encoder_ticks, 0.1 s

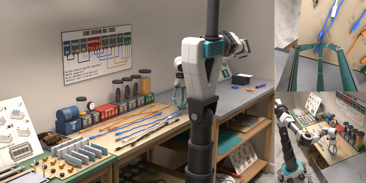R joints 46 77 -70 114 68 -76 48, 439 -465 889, -1 -8 -100, 99 -16 0, 1, tips 0 -13 199, 3 1 200, -3 2 196. Torso joints 476. Base. Camera -890 1452 1634, 64 -72 -26, -75 -66 0
2571,2920,1254,3343,2819,1179,2598,1,0,-13,199,3,1,200,-3,2,196,476,0,0,2048

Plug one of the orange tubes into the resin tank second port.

2543,2929,1244,3331,2812,1209,2614,1,0,-5,196,-7,-4,194,1,0,195,476,0,0,2048
